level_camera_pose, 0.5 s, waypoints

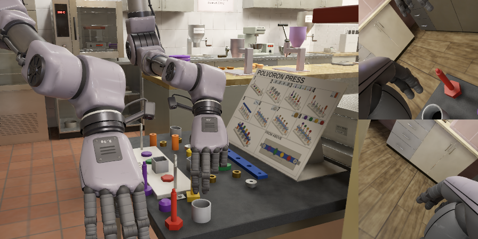R -74 273 426, 0 100 0, 37 0 -93, 96, tips 15 -12 123, 26 105 124, 5 106 125, -16 106 122, -40 102 103. L 44 310 677, 0 100 0, 4 0 100, 63, tips 15 -8 125, 24 -85 126, 5 -86 126, -11 -40 66, -27 -38 59. Base. Camera 397, 0 25 97, 100 0 0
R481568357500600500537500407096t500500500i500500500m500500500r500500500l500500500 L511577419500600500504500600063t500500500i500500500m500500500r500500500l500500500 B500500500

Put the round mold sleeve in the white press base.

L512585417500600500504500600062i500501500l500500499
